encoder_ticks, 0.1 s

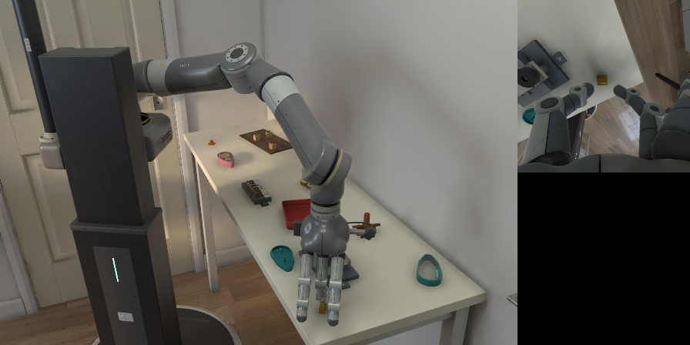R joints 95 76 -58 63 38 79 11, -330 -596 71, -6 0 -100, -100 4 6, 34, tips 0 -30 176, 30 124 157, 0 28 178, -30 124 157. Torso joints 861. Base. Camera -1171 -641 749, 88 19 -43, 18 -98 -5
3133,2918,1384,2766,2478,2948,2175,34,0,-30,176,30,124,157,0,28,178,-30,124,157,861,0,0,2048

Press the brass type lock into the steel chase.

3132,2917,1384,2769,2479,2946,2175,34,0,-30,176,30,124,157,0,28,178,-30,124,158,861,0,0,2048
